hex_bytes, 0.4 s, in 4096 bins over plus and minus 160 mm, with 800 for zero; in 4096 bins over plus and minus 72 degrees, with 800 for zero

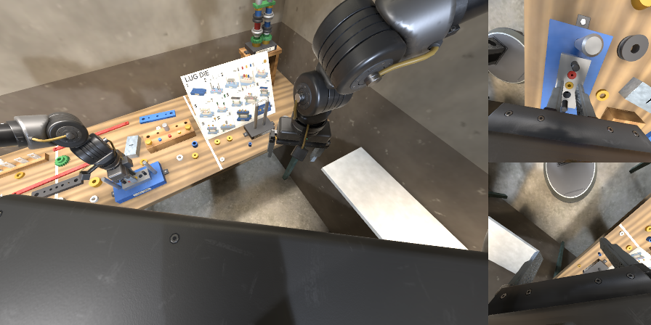R 134 401 246, 0 100 0, -99 0 12, 110. L -459 631 280, 0 100 0, -47 0 88, 24. Base. Camera 699, 0 88 48, 100 0 0

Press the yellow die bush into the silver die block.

8008008008008008000007FA8027A5800800800C8D800800800
